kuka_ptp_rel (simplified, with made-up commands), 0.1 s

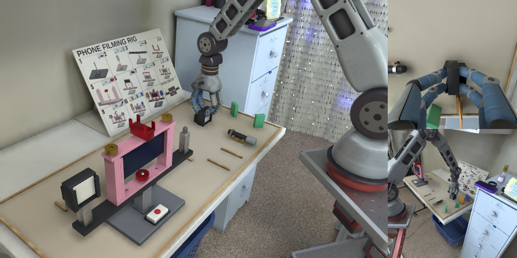R joints 57 36 109 0 34 -5, 568 -441 879, 0 0 -100, 62 -79 0, 16, tips 16 -14 145, 18 18 145, -18 18 145, -18 -20 146. Torso joints 420. Base. Camera 940 519 1429, -28 -80 -52, -96 28 7

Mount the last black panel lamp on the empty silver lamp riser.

PTP_REL {A1 0.00, A2 -0.15, A3 -0.01, A4 0.00, A5 0.15, A6 0.00}
GRIP(1.2)
